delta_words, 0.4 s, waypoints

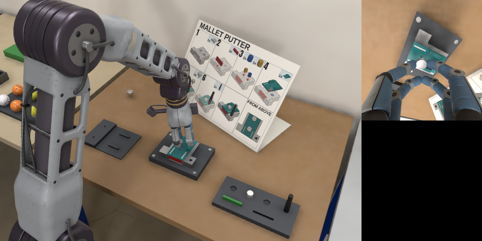R 4 754 753, 14 99 0, 2 0 100, 17, tips 18 -16 146, 18 17 146, -18 6 143, -18 -7 143. Base. Camera 842, -1 67 74, 100 1 0

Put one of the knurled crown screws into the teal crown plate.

R right 3 down 6 tipright 1 close 14t500510496i500486495m500496499r500504499 B500500500
